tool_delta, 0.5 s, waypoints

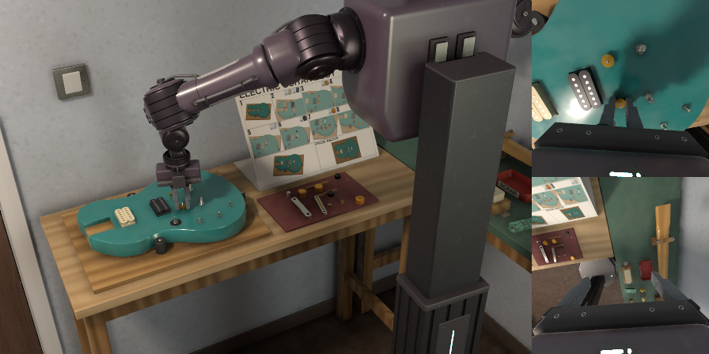R 487 636 1672, 0 100 0, 93 0 37, 110. L -254 963 1439, 0 100 0, 99 0 13, 17. Base. Camera 1045, -2 52 85, 100 3 0

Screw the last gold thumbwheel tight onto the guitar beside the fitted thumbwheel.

R500500500500500500500 L499501500501500631483 B500500500
